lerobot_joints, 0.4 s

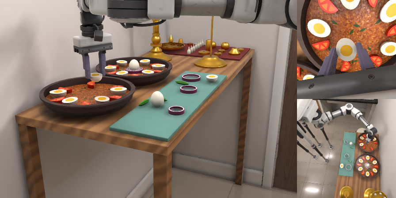R joints -45 93 95 86 -94 -86 -18, 813 24 100, 0 0 -100, 39 92 0, 40. Torso joints 673. Base. Camera 75 839 411, 52 -78 -35, -84 -54 -2
{"j1.pos": -45.2, "j2.pos": 93.1, "j3.pos": 94.8, "j4.pos": 86.1, "j5.pos": -93.7, "j6.pos": -85.6, "j7.pos": -17.8, "grip.pos": 36, "t1.pos": 673.4, "forward.pos": 0.0, "left.pos": 0.0, "turn_left.pos": 0.0}

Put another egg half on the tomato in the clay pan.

{"j1.pos": -31.6, "j2.pos": 90.3, "j3.pos": 94.3, "j4.pos": 60.8, "j5.pos": -92.5, "j6.pos": -86.6, "j7.pos": -6.9, "grip.pos": 35, "t1.pos": 674.1, "forward.pos": 0.0, "left.pos": 0.0, "turn_left.pos": 0.0}
